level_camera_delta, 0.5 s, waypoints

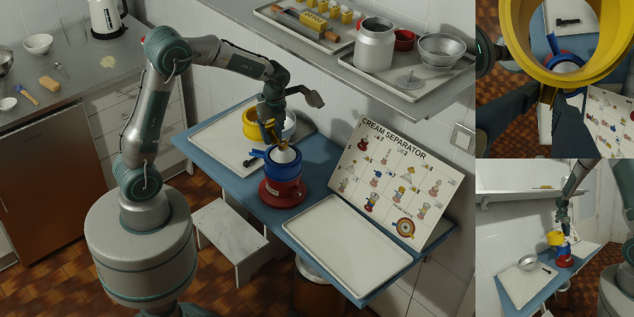R 81 1163 1394, 3 100 -1, 93 -3 36, 25. Base. Camera 1449, -3 67 74, 100 4 0

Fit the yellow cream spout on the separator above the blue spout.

R567503440502505502492 B500500500
